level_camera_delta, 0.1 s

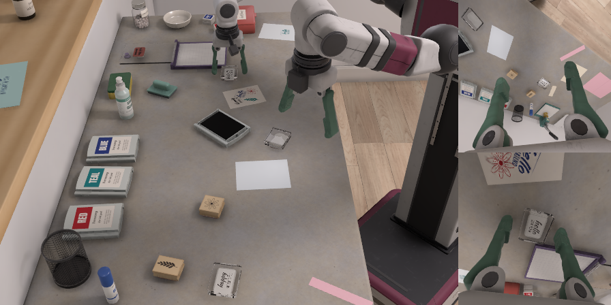R -41 934 1408, 0 100 0, -100 0 5, 77. L 121 658 815, 0 100 0, 69 0 -72, 100. Camera 964, -3 67 74, 100 5 0

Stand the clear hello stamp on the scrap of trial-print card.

R501511500500500500479 L500500500
